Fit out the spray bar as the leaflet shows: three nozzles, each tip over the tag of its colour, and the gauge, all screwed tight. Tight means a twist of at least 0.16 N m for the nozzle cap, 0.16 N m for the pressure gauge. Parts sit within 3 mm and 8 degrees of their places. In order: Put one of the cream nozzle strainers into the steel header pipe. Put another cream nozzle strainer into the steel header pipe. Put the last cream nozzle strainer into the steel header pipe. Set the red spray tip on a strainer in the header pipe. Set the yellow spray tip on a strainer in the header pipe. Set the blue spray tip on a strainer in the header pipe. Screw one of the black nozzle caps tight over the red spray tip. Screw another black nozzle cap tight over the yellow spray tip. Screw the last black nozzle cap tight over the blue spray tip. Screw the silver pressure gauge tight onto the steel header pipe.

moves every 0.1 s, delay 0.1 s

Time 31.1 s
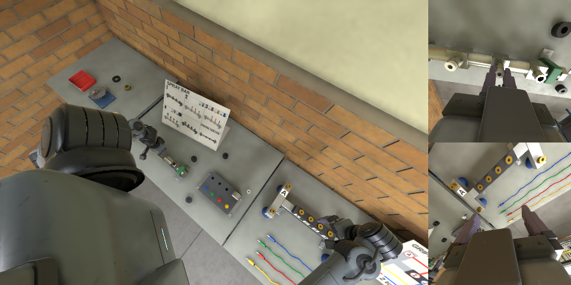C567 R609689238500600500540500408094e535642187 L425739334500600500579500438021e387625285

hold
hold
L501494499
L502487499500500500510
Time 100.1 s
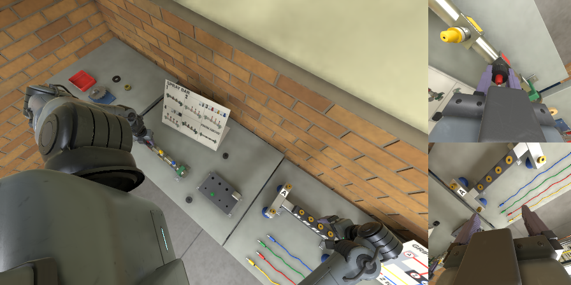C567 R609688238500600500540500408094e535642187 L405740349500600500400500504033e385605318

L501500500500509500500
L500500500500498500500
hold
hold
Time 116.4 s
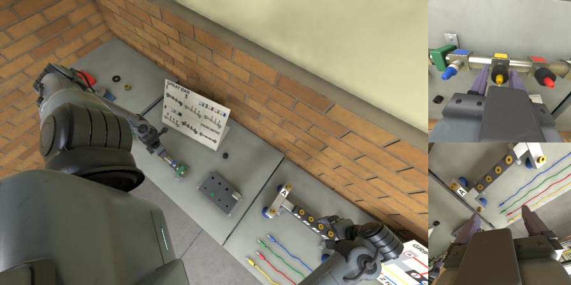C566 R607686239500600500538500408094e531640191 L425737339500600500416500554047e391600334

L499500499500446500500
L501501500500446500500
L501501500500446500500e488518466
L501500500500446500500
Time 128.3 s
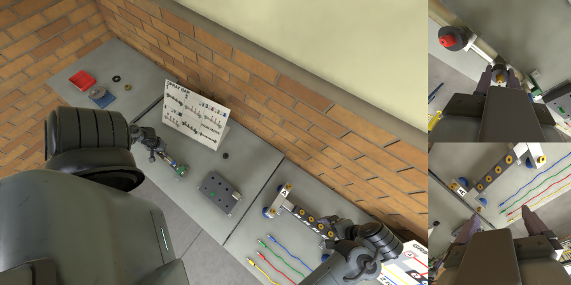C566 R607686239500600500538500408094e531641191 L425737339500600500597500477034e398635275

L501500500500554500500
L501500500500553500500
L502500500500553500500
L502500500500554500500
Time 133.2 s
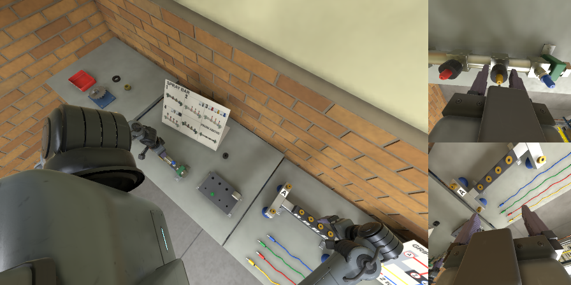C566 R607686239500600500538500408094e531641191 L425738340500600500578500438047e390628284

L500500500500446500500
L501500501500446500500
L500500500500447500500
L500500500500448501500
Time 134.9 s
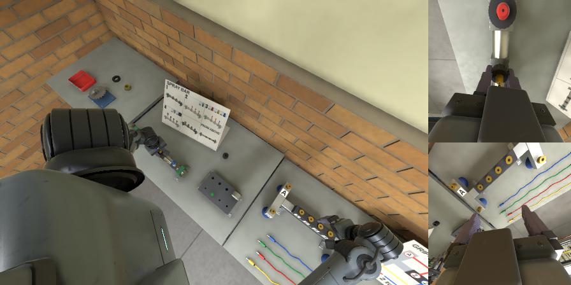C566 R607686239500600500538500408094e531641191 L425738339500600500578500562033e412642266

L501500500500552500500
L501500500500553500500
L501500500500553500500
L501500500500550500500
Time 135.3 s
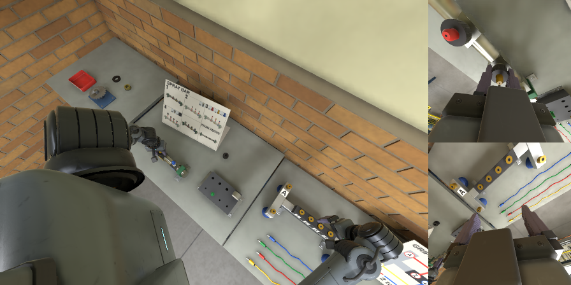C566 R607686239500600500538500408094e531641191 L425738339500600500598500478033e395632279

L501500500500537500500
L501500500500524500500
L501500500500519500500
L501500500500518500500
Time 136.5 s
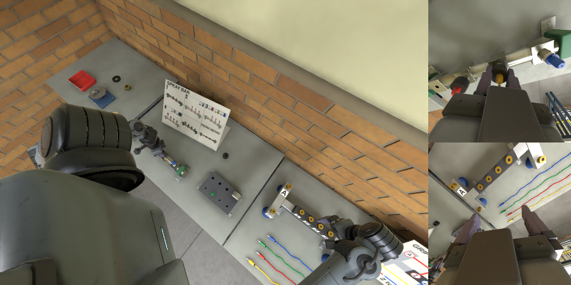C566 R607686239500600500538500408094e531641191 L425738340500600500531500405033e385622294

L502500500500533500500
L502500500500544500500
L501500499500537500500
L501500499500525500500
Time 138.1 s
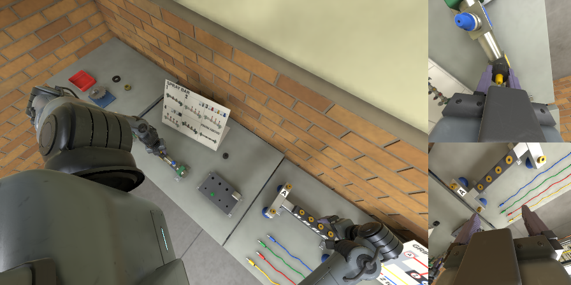C566 R607686239500600500538500408094e531641191 L425738340500600500403500475033e386604325

L501500499500516500500e503497506
L501500499500518500500
L501500499500518500500
L501500499500518500500
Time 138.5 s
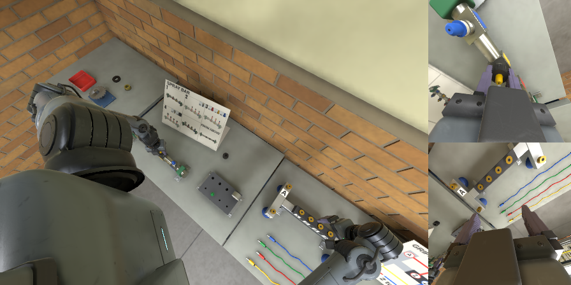C567 R609688238500600500540500408094e535642187 L425740334500600500400500492033e388605321

L501500499500517500500
L500500499500496500500
hold
hold
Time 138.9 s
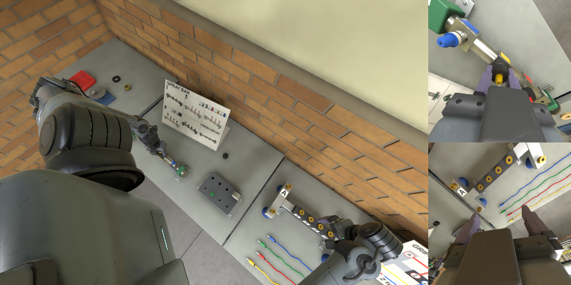C567 R609688238500600500540500408094e535642187 L425740334500600500400500506033e389604323

hold
hold
L500500499500513500500
L500500499500528500500
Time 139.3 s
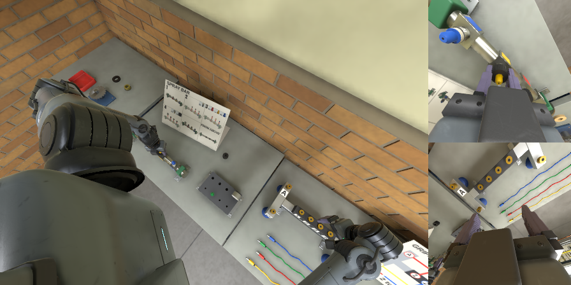C567 R609688238500600500540500408094e535642187 L425740334500600500401500510033e389604324

L500500499500533500500
L500500499500534500500
L500500500500536500500
L500500501500534500514
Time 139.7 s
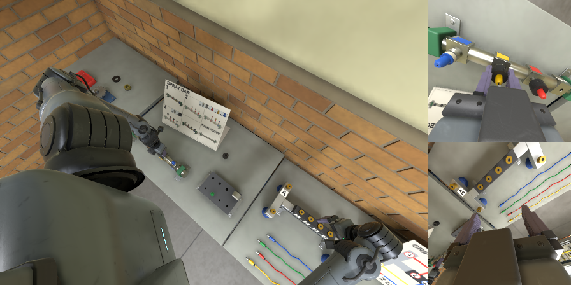C567 R609688238500600500540500408094e535642187 L425740334500600500414500551035e392602329

L501500501500521500512
hold
hold
hold
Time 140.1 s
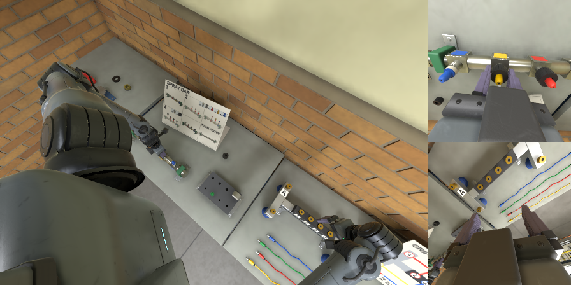C567 R609688238500600500540500408094e535642187 L425740334500600500429500570044e395600333

hold
hold
hold
L500491500500492500500e496493500
L500482500500481500500
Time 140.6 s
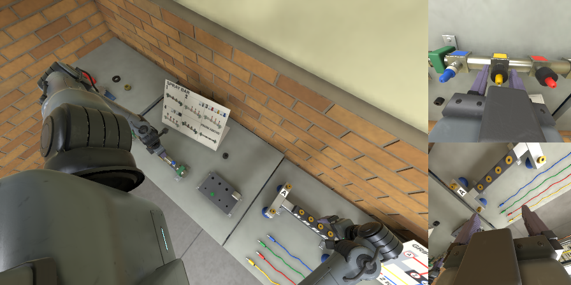C567 R609688238500600500540500408094e535642187 L425739334500600500426500567047e394599333

L501475500500467500500
L508472500500455500507
L526480501500450500500
L546492502500449500500e494526482
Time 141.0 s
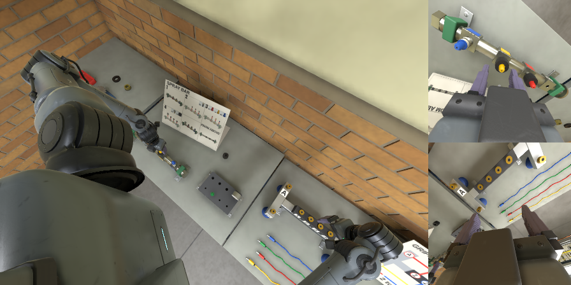C567 R609688238500600500540500408094e535642187 L428729334500600501402500520047e392592334

L557503501500449500500
L560510501500449500500
L559515502499449499500
L559517502499449499500
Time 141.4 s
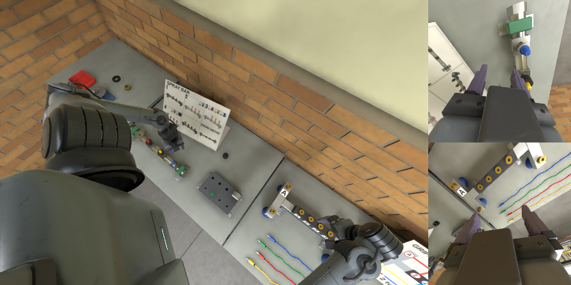C566 R607686239500600500538500408094e531641191 L453729341500600501415500447054e393608331

L559517502500449500500
L559516502500450500500e546552470
L559516502500450500500e551546469
L558517501500449500500
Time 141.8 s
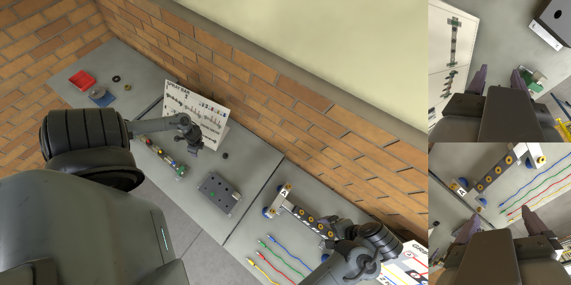C567 R609688238500600500540500408094e535642187 L482739337501600500490500400054e416639309

L558518502500449500500
L557518502500452500500
L553518502501463500500
L546519502501475501500
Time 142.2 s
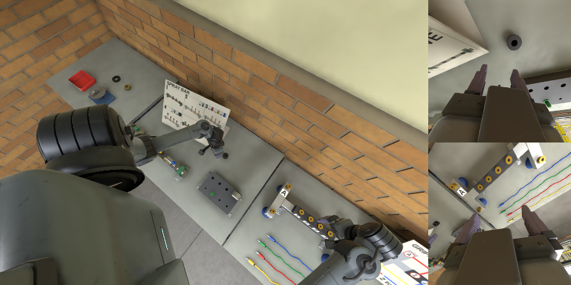C567 R609688238500600500540500408094e535642187 L505746338501600499552499415054e436648302

L531517503501488500500
L518513503
L506507502501500500500
hold
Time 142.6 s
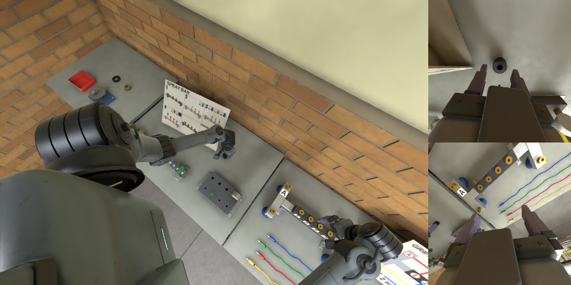C567 R609688238500600500540500408094e535642187 L518753339500600500565500424054e453649303

hold
hold
hold
hold
hold
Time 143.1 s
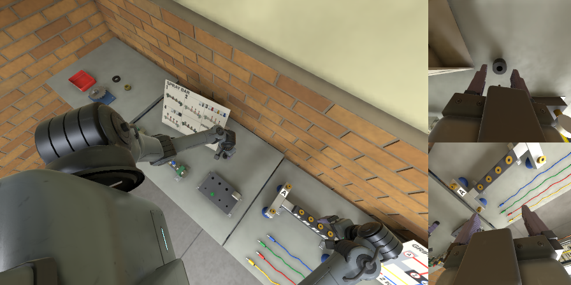C567 R609688238500600500540500408094e535642187 L517753339500600500565500424054e453649303

hold
L500505500
L500510500
L500514500
L500516500
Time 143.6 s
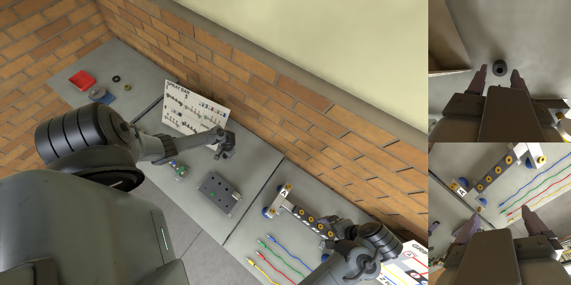C567 R609688238500600500540500408094e535642187 L517756339500600500565500424054e454649304

L500514499
L501510500
L500506500
hold
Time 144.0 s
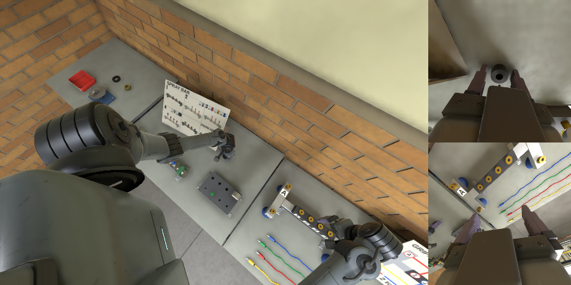C567 R609688238500600500540500408094e535642187 L517762339500600500565500424054e459648305

hold
L500500500500500500472
hold
hold
hold
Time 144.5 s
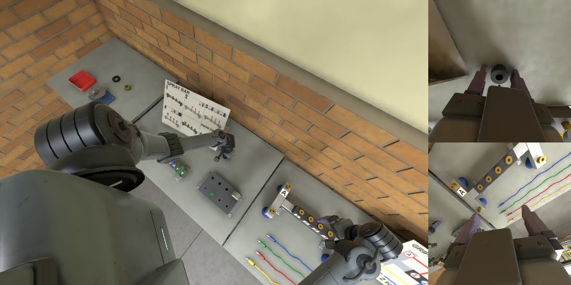C567 R609688238500600500540500408094e535642187 L517762339500600500565500424048e460648305

hold
hold
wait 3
Le501497509
Le501495514
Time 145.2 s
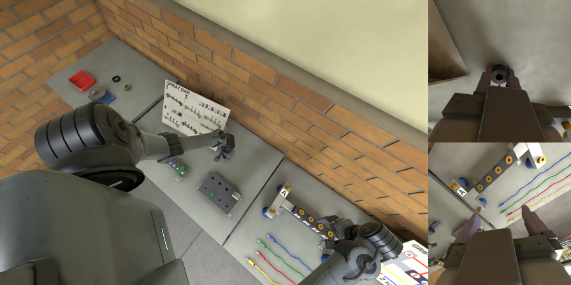C567 R609688238500600500540500408094e535642187 L517762339500600500565500424034e460648305

Le502494514
L499498500
L498491500e491498506
L492485497
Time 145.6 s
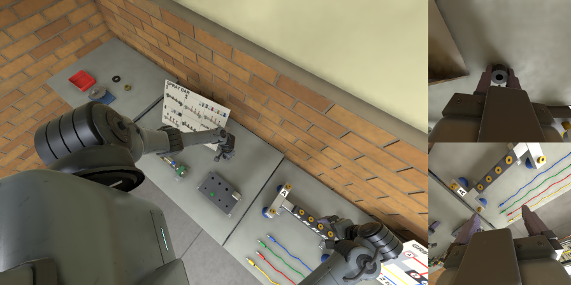C567 R609688238500600500540500408094e535642187 L517762339500600500565500424034e460646310

L479481495
L467478491
L458475489
L454474489
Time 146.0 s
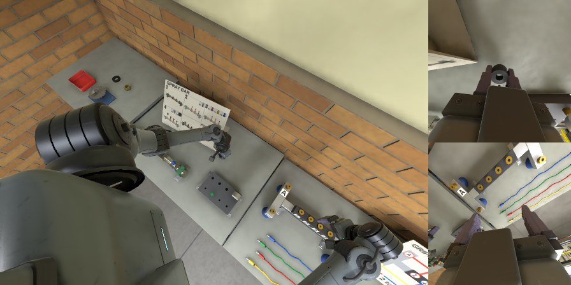C567 R609688238500600500540500408094e535642188 L509753336500600500565500424034e444647310

L452475489
L452476488500497500500
L452477488500490500500
L452477488499480500500e455487476
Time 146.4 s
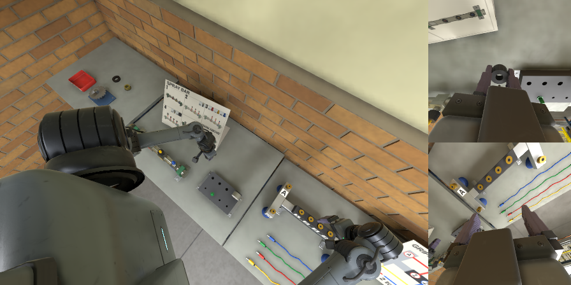C567 R609688238500600500540500408094e535642188 L486740330501600501568500427034e414641302

L452477487499466500500
L451477488500455501500
L450479487500451501500
L450482488500451500500
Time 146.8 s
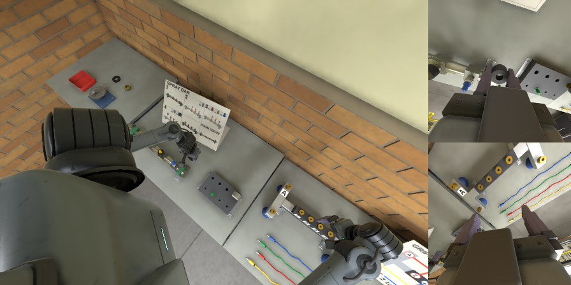C567 R609688238500600500540500408094e535642187 L468731324501600500594500465034e402638288

L453489489500451500500
L460497490500454501500e498493452
L475505493500465501500
L488509497500478500500
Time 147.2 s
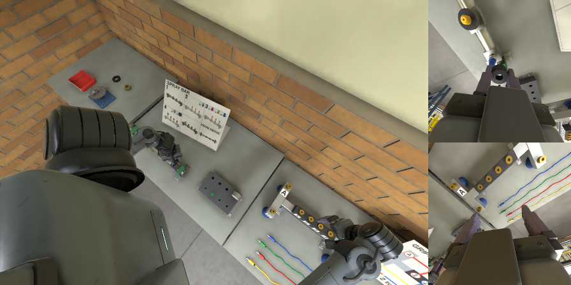C567 R609688238500600500540500408094e535642188 L448726319500600500593500536034e398634263

L496506499500490500500
hold
hold
hold
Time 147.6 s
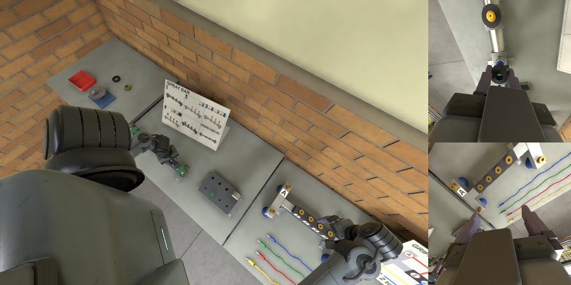C567 R609688238500600500540500408094e535642187 L445728318500600500584500554034e399635259

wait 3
L500501501
hold
L500502501
L500504500
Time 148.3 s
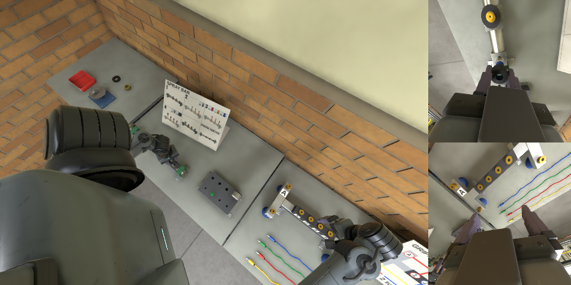C567 R609688238500600500540500408094e535642187 L445729318500600500584500554034e399635259

L500505500
L500505500
L500505500
L500506500
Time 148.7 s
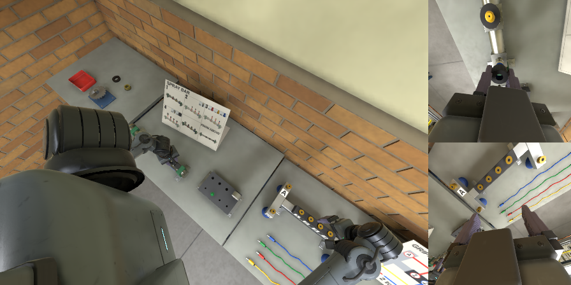C567 R609688238500600500540500408094e535642187 L445731318500600500584500554034e399635259

L500506500
L500505500
L500505500
L500505500
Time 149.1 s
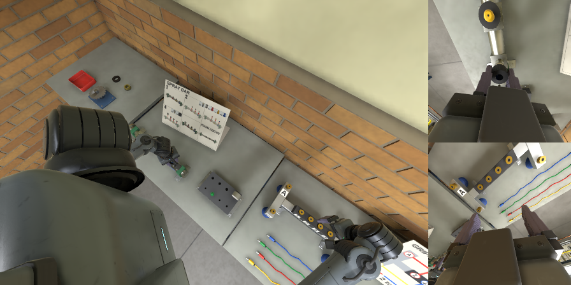C567 R609688238500600500540500408094e535642187 L445734318500600500584500554034e399635260

L500505500
L500506500
L500506500
L500505500
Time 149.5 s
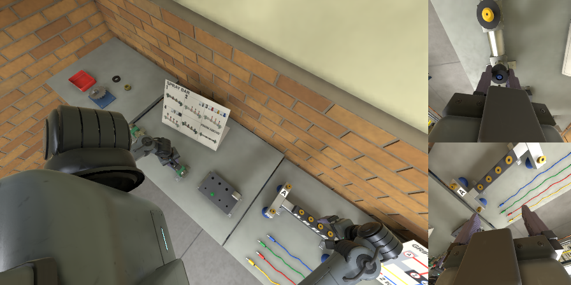C567 R609688238500600500540500408094e535642187 L445736318500600500584500554034e399635261

L500505500
L500505500
L500505500
L500504500
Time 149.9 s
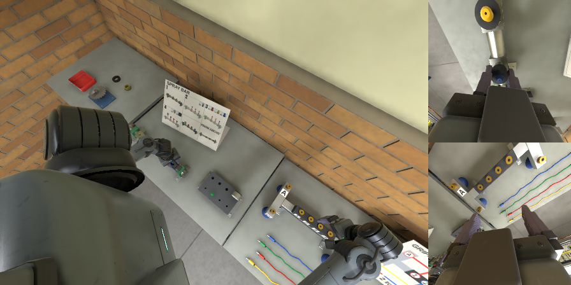C567 R609688238500600500540500408094e535642187 L445738318500600500584500554034e399636262

L501502500
L501500500
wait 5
L501501500500513500500
L501501500500528500500
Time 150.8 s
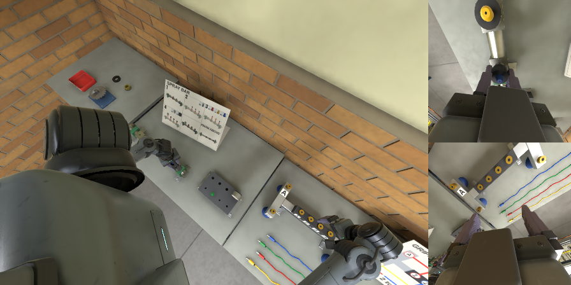C567 R609688238500600500540500408094e535642187 L445739318500600500584500554034e400636262

L501501501500542500500
L501501501500552500500
L501501501500555500500
L501501500500556500500e486480551
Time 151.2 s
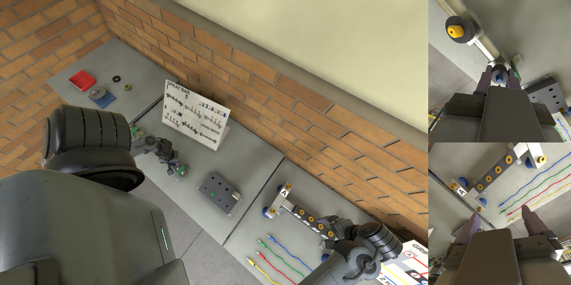C567 R609689238500600500540500408094e535642187 L445739318500600500600500497034e392630275

L501501500500556500500
L501501500500556500500
L501501500500556500500
L501501500500557500500
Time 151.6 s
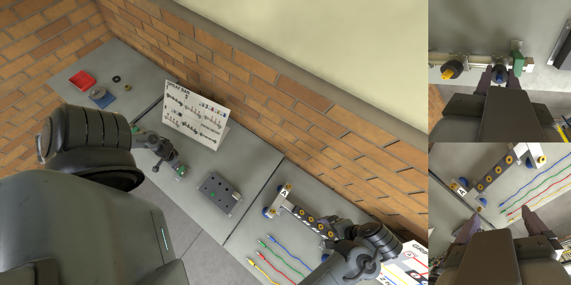C567 R609689238500600500540500408094e535642187 L444739318500600500555500416034e387620302

L501501500500556500500
L501501500500556500500
L501501500500556500500
L501501500500556500500
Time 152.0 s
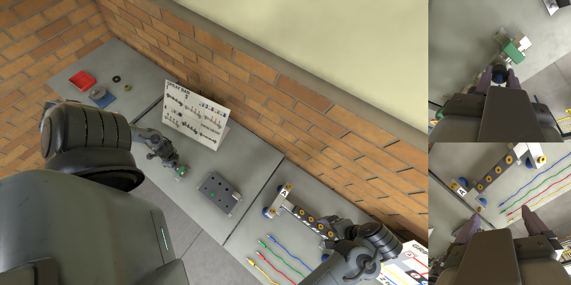C567 R609689238500600500540500408094e535642187 L444739318500600500471500404034e392613320

L501501500500555500500
L501501500500553500500
L501501500500540500500
L501501500500525500500
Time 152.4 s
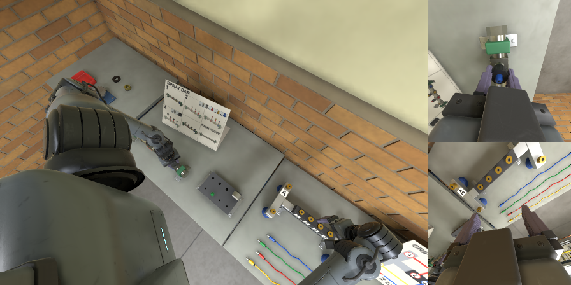C567 R609689238500600500540500408094e535642187 L445739318500600500411500455034e398608331

L501501500500519500500
L501501500500518500500
L501501500500518500500
L501501500500521500500
